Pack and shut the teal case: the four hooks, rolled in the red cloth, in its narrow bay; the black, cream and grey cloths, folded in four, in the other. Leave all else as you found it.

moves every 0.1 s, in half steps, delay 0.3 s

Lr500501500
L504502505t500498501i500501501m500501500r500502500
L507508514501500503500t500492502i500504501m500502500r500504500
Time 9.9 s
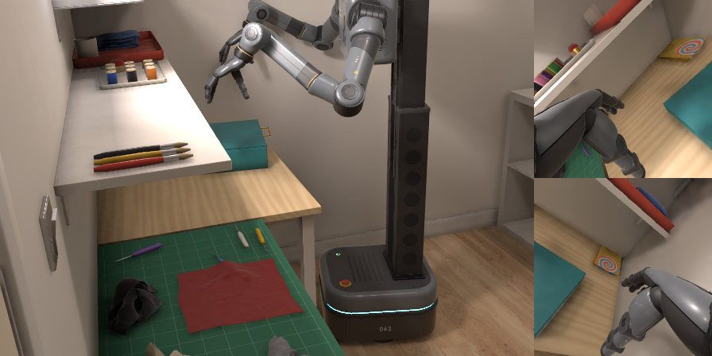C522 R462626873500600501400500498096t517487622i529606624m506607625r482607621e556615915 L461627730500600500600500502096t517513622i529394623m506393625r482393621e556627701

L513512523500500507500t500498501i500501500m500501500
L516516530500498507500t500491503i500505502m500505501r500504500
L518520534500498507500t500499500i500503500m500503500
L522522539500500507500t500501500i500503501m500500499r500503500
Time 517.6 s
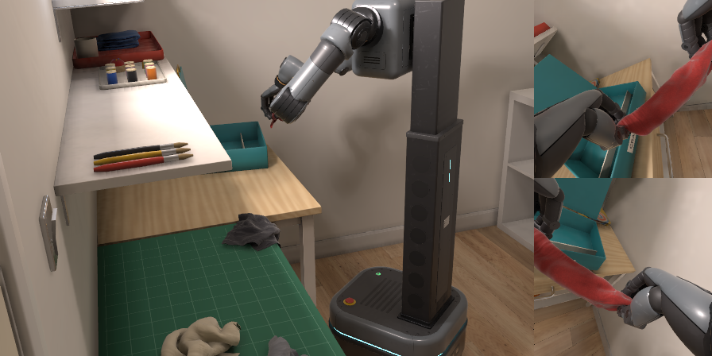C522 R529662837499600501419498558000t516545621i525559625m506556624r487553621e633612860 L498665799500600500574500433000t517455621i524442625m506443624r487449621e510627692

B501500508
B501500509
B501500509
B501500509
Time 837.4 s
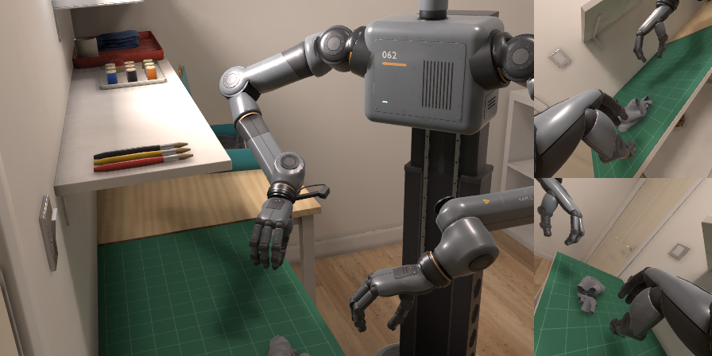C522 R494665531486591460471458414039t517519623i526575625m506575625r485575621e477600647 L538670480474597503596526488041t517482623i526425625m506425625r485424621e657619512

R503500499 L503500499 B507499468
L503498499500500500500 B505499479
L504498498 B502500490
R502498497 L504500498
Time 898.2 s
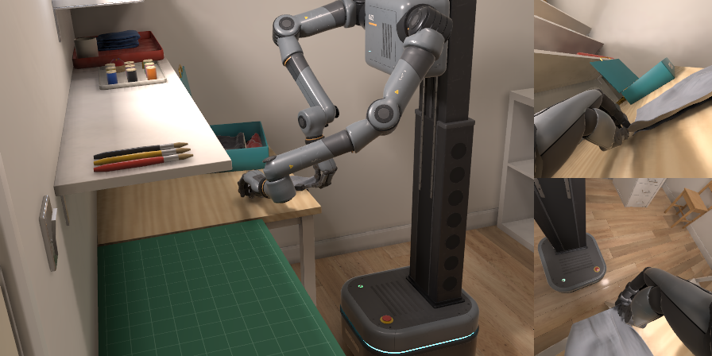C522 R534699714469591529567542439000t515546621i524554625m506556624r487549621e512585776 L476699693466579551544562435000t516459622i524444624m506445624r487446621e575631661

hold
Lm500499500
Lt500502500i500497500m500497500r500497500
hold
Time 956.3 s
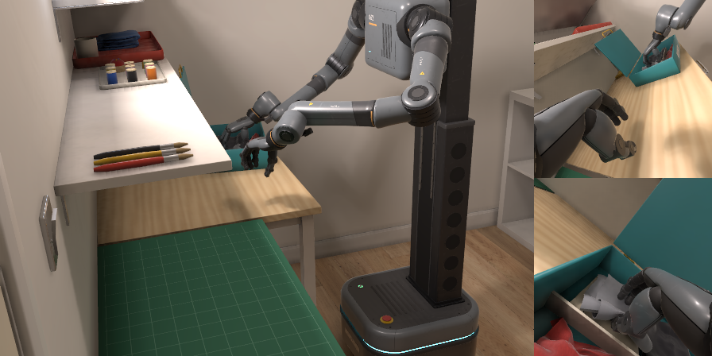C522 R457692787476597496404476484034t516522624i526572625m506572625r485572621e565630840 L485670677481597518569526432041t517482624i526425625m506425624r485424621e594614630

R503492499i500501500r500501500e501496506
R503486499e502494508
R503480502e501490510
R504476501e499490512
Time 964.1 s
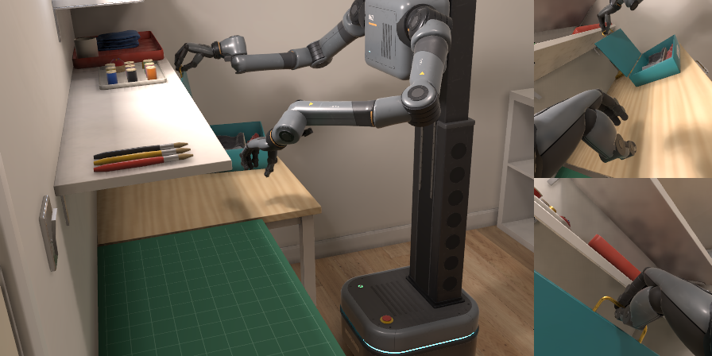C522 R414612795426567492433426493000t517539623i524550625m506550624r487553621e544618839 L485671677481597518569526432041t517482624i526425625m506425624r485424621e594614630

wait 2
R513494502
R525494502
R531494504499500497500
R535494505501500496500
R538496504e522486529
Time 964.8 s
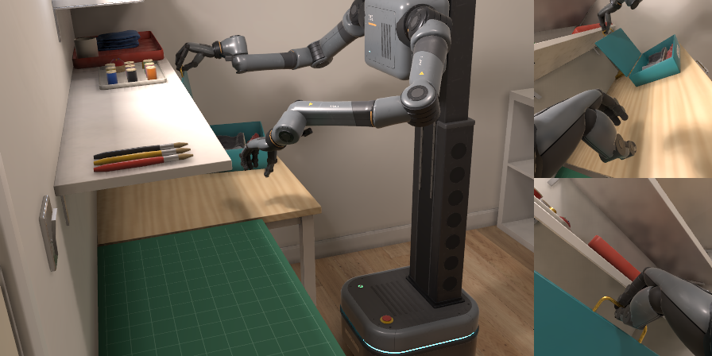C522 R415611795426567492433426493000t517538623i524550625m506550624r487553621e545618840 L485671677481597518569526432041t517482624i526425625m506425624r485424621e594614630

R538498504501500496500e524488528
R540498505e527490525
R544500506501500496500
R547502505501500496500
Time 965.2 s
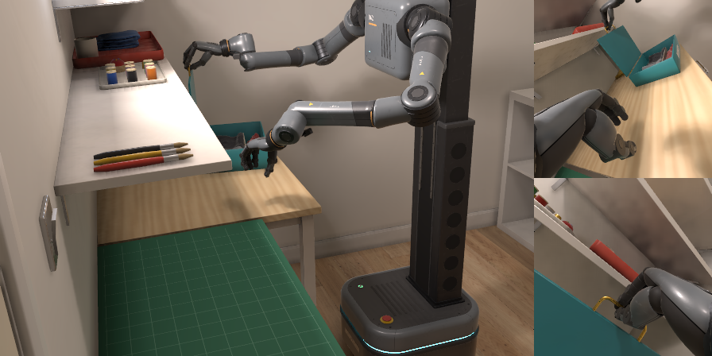C522 R423611796428569492432427493000t517538623i524550625m506550624r487553621e550617845 L485671677481597518569526432041t517482624i526425625m506425624r485424621e594614630

R547504505501500496500
R549506506501500496500
R549508506501500496500
R550510507501500496500
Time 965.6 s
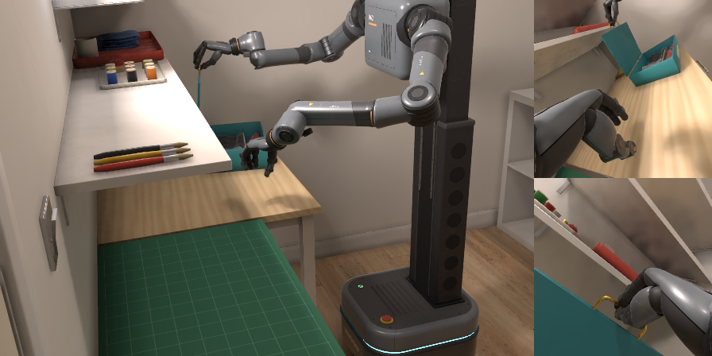C522 R433612797430571492430429492000t517539623i524550625m506550624r487553621e557615850 L485671677481597518569526432041t517482624i526425625m506425624r485424621e594614630

R552512506501500496500
R553516507501500496500e543490519
R553518507502500494500e545490518
R553520507502500494500e546496514
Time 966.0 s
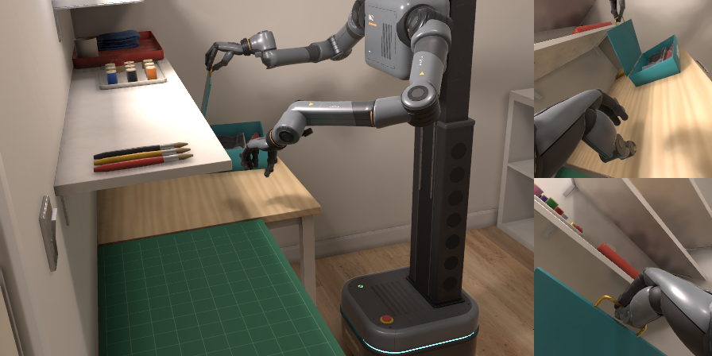C522 R443614798432573492427432492000t517539623i524550625m506549624r487553620e565615854 L485671677481597518569526432041t517482624i526425625m506425624r485424621e594614630

R553522507501500496500e549500509
R552524506501500496500
R552528506499500494500
R550530507499500494500
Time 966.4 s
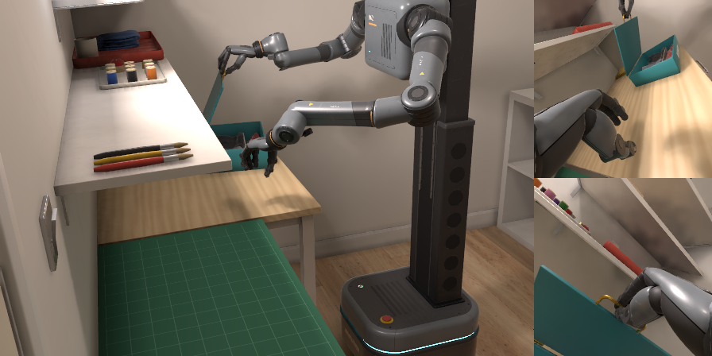C522 R455619799435576493425435492000t517539623i524550625m506549624r487552620e575614857 L485671677481597518569526432041t517482624i526425625m506425624r485424621e594614630

R550532507502500494500
R549534506502500494500
R547536505501498496500
R544540506501498496500
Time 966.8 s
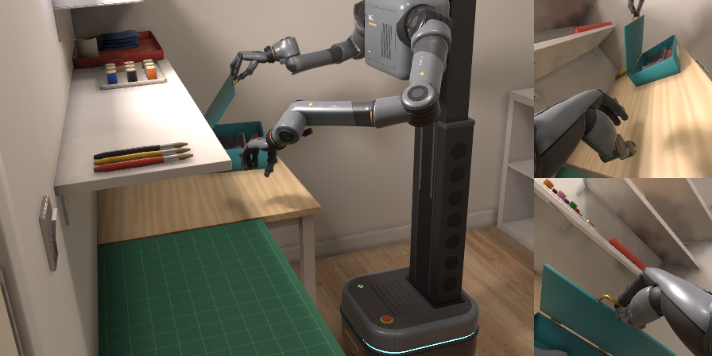C522 R466626801438578493422437492000t517540623i524550625m506549624r487552620e587615858 L485671677481597518569526432041t517482624i526425625m506425624r485424621e594614630

R543540505500500493500e542498495
R541542503e541498493
R538544504501500496500e542504487
R537544503502500494500e540506483
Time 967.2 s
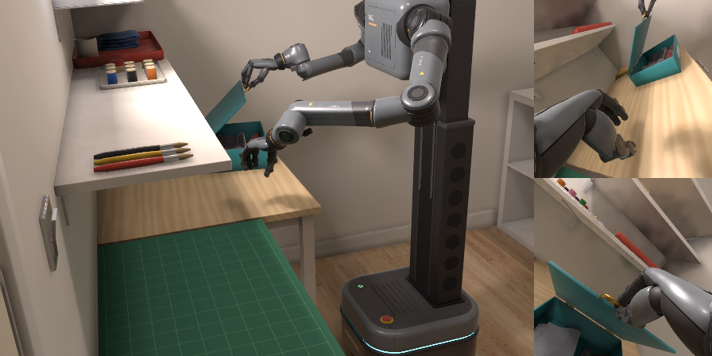C522 R475635802441580494420440491000t517540623i524550625m506549624r487552620e598617856 L485671677481597518569526432041t517482624i526425625m506425624r485424621e594614630

R534544503502500494500t502513495i499489496m500498499e537506484
R532544502499498494500
R529546503499498494500
R526544501501500496500
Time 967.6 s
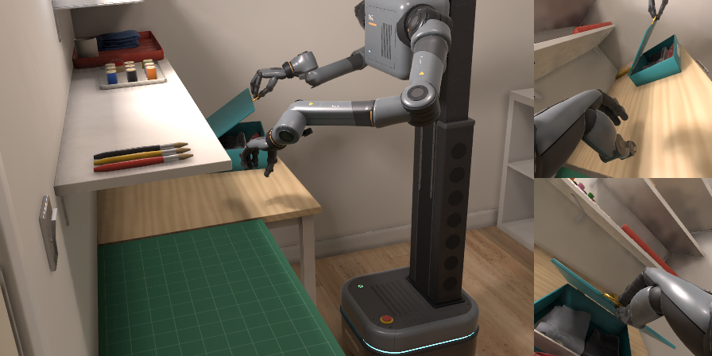C522 R483645803444583495418444491000t517540623i524550625m506549624r487552620e607617853 L485670677481597518569526432041t517482624i526425625m506425624r485424621e594614630

R525544502501500496500
R523544501501500496500
R520544499501500496500
R517542499501498496500
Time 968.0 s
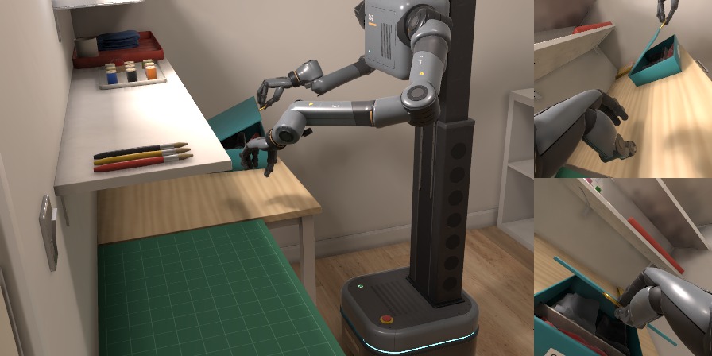C522 R488655803447585495416447491000t517540623i524550625m506549623r487552620e614620848 L485671677481597518569526432041t517482624i526425625m506425624r485424621e594614630

R514540500501498496500
R513538499
R513538499499500497500
R510536499501500496500
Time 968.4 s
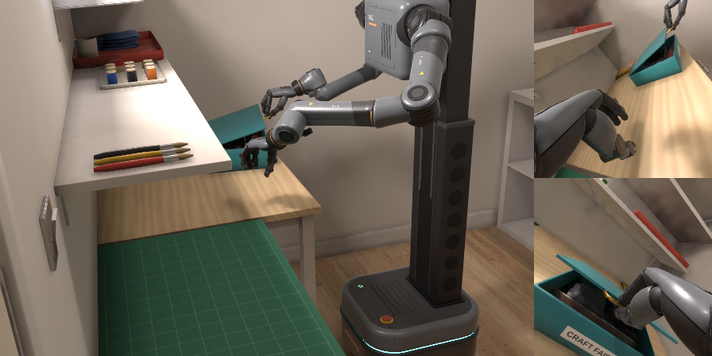C522 R491665804450586495414449490000t517540623i524550625m506549623r487552620e618623844 L485671677481597518569526432041t517482624i526425625m506425624r485424621e594614630

R508532498e499504494
R508528498499498497500e499504494
R506526499
R504514498499500497500
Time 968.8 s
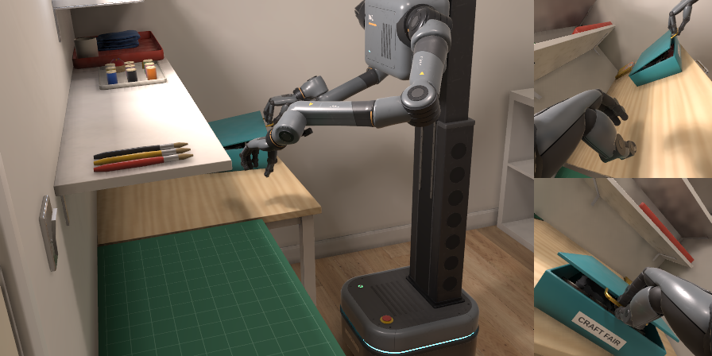C522 R493673804452587495413451491000t517540623i524550625m506549623r487552620e620626839 L485671677481597518569526432041t517482624i526425625m506425624r485424621e594614630

R504504498
hold
hold
R504506498
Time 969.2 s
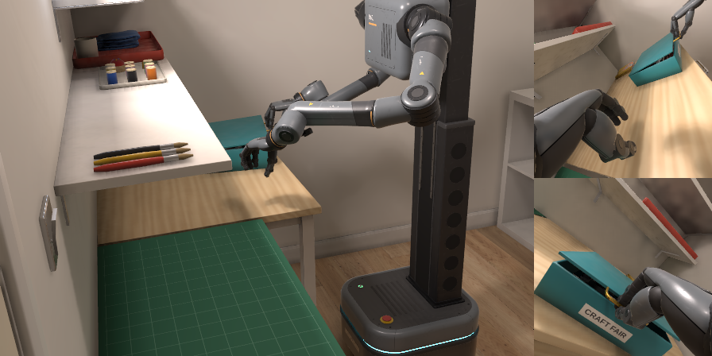C522 R494677804453588495412453491000t517540623i524550625m506549623r487552620e620627837 L485671677481597518569526432041t517482624i526425625m506425624r485424621e594614630

R504512498
R504514498
R504516498
R504516498501500498500
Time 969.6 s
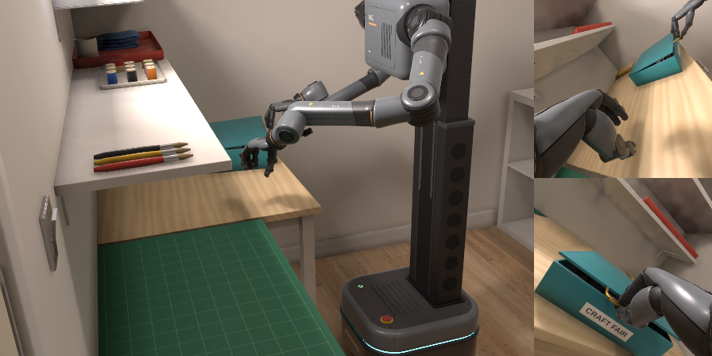C522 R494678804453588495412453491000t517540623i524550625m506549623r487552620e620627837 L485671677481597518569526432041t517482624i526425625m506425624r485424621e594614630

R504512498
R503510499499498497500
R503508499
hold
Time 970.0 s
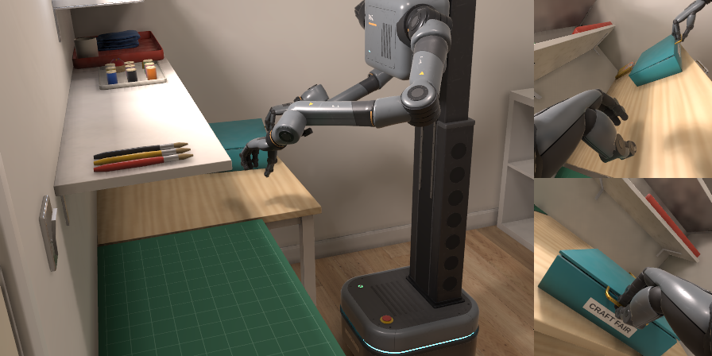C522 R494682804454589496412454491000t517540623i524550625m506549623r487552620e620629834 L485671677481597518569526432041t517482624i526425625m506425624r485424621e594614630

R503506499
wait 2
R504504498t502510497i499491497
R506502499t501503499i500497499m500499500
R506500499t500499500i500501500m500501500r500501500
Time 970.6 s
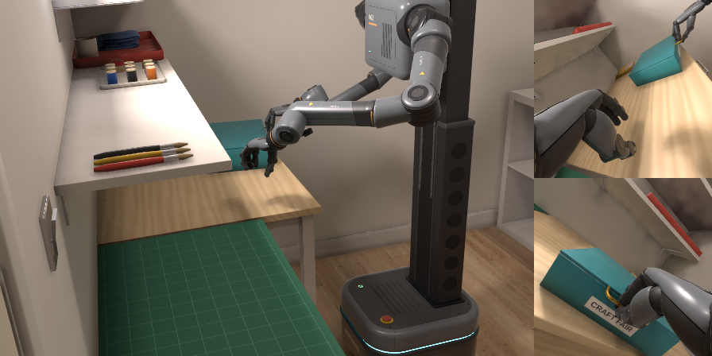C522 R494682804455589495412454490000t517540623i524550625m506549623r487552620e619629835 L485671677481597518569526432041t517482624i526425625m506425624r485424621e594614630

R506500499t500499500i500501500m500502500r500502500
R506500499t500498500i500502500m500503500r500502500
Rt500498500m500503500r500503500
R503502499500500500500t500494500i501507499m500507500r499506500
Rt500489500i501515499m500512501r499509500
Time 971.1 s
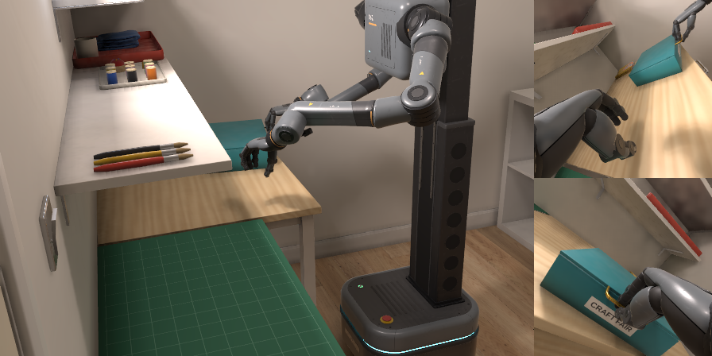C522 R494682804455589495412454490000t517539623i524553625m506550623r487553620e620628835 L485671677481597518569526432041t517482624i526425625m506425624r485424621e594614630

Rt500492500i501511497m500511501r499509501
Rt500496500i501508499m500508501
Ri500502500m500506501
Ri500500501
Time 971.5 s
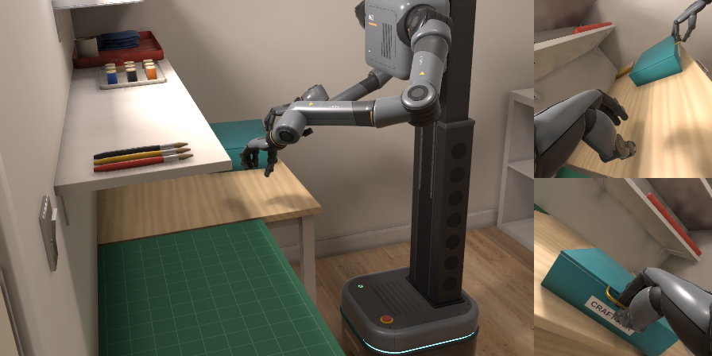C522 R495682804455589495412454490008t517533623i524558625m506557624r486559620e620628835 L485670677481597518569526432041t517482624i526425625m506425624r485424621e594614630

R498500499m500505501
R500496500
R503492499m500505501
R506488499m500504501
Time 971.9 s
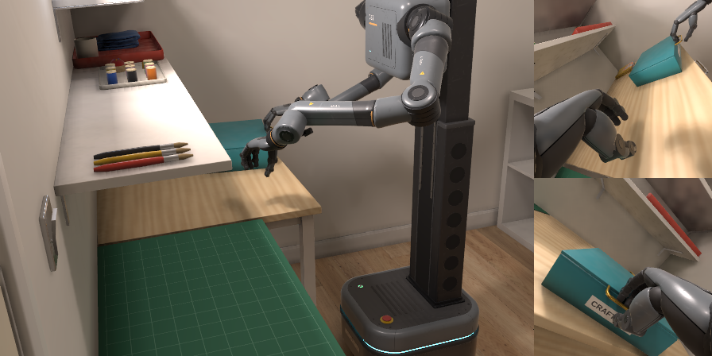C522 R495682804455589495412454490019t517529623i525566624m506563624r486565621e620628835 L485670677481597518569526432041t517482624i526425625m506425624r485424621e594614630

R507484500m500500501
R511480502m500498500
R512480501
R512480501m500498499
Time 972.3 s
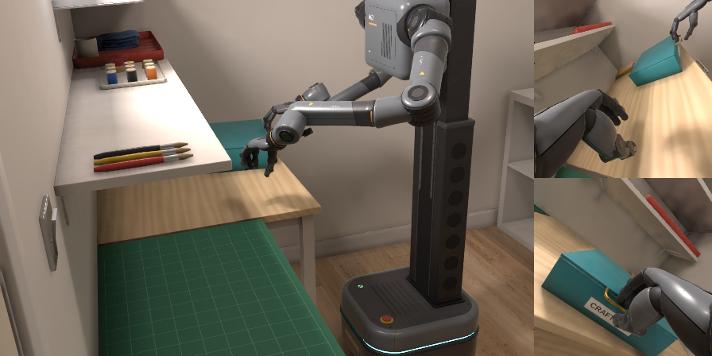C522 R496680804455589495412454490021t517529623i525565625m506568625r486565621e621627836 L485671677481597518569526432041t517482624i526425625m506425624r485424621e594614630

R509478501t500496500i500503500m500502500r500504500
R511476502
R511474502i500503500m500503500
R512474501t500496500i500505500m500504500r500504500
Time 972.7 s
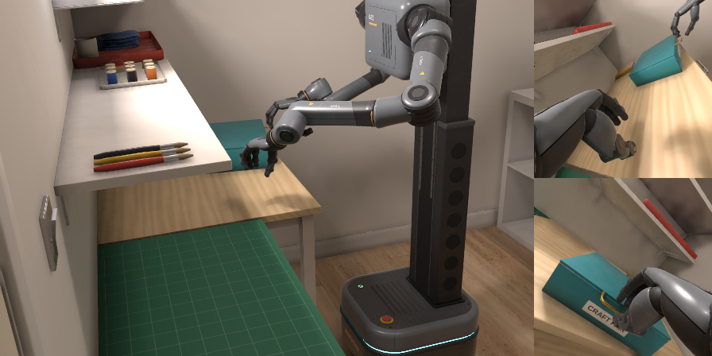C522 R498675804455589495412454490020t517529623i525565625m506566624r486565621e623624838 L485670677481597518569526432041t517482624i526425625m506425624r485424621e594614630

R513472502t500498500i500503500m500503500r500503500e507476519
R513470502t500494500i501506500m500506500r499506500
R513468502t500497500i500502500m500502500r500502500
R513468502t500493500i501507500m500507500r499507500
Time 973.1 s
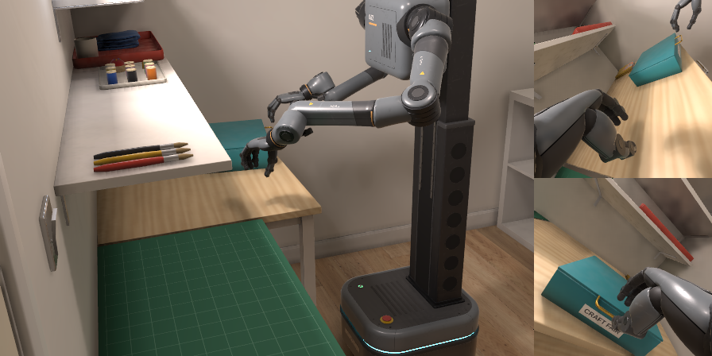C522 R501670804455589495412454490030t516524623i526570625m506570625r485570621e625620841 L485670677481597518569526432041t517482624i526425625m506425624r485424621e594614630

R512470501t500497500i500502500m500502500r500502500
R512472501t500493500i501507500m500507500r499507500
R509474501t500498500i500502500m500502500r500502500
R507480500t500493500i501506500m500507500r499507500
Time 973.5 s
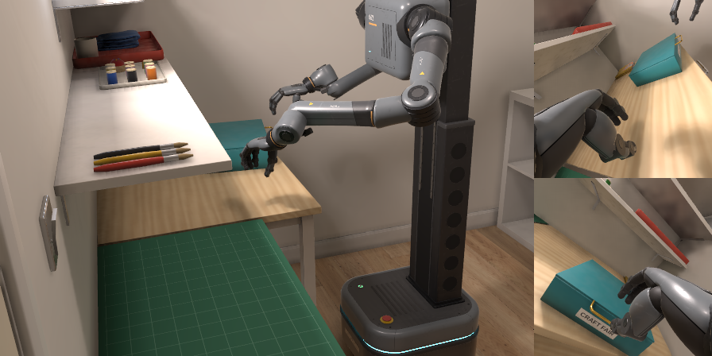C522 R504663805455589495412454490041t516518623i526576625m506576625r485576621e627614845 L485670677481597518569526432041t517482624i526425625m506425624r485424621e594614630

R506484502t500494500i501506500m500506500r499506500
R503492502
hold
hold
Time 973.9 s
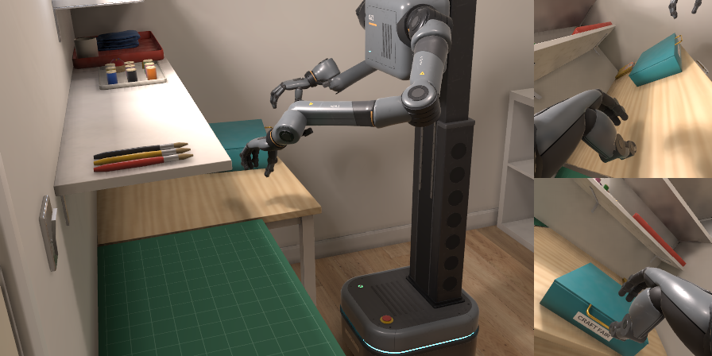C522 R506657805455589495412454490052t516513623i527581625m506581625r484582621e629610847 L485670677481597518569526432041t517482624i526425625m506425624r485424621e594614630

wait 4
R500502500
hold
hold
hold
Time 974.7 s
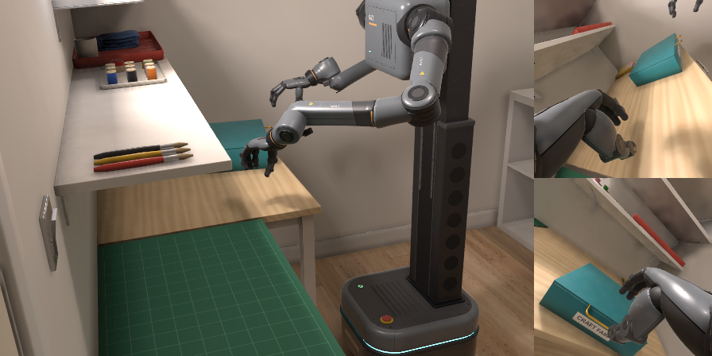C522 R506657805455589495412454490059t516509623i527585625m506585625r484585621e629609847 L485670677481597518569526432041t517482624i526425625m506425624r485424621e594614630

hold
hold
hold
hold
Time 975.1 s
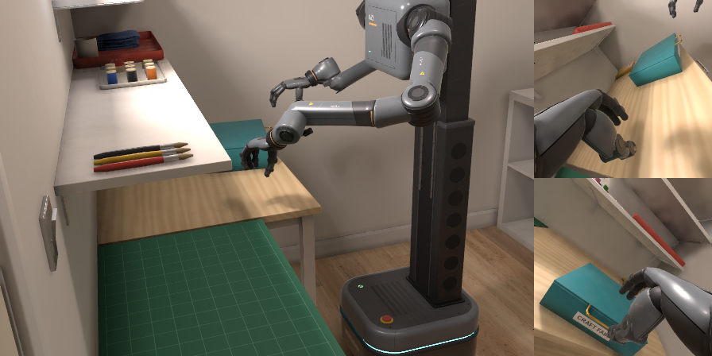C522 R506657805455589495412454490059t516509623i527585625m506585625r484585621e629609847 L485670677481597518569526432041t517482624i526425625m506425624r485424621e594614630

hold
hold
hold
hold
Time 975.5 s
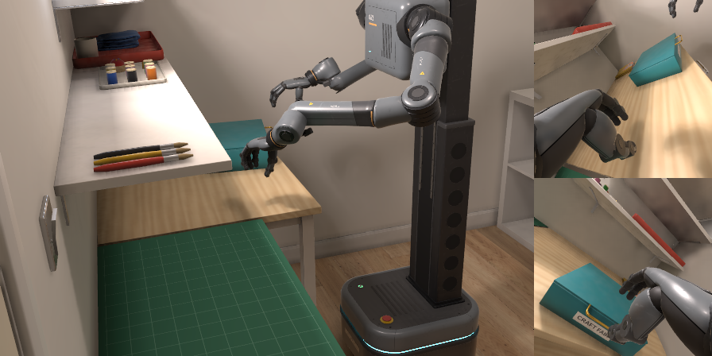C522 R506657805455589495412454490059t516509623i527585625m506585625r484585621e629609847 L485670677481597518569526432041t517482624i526425625m506425624r485424621e594614630

done
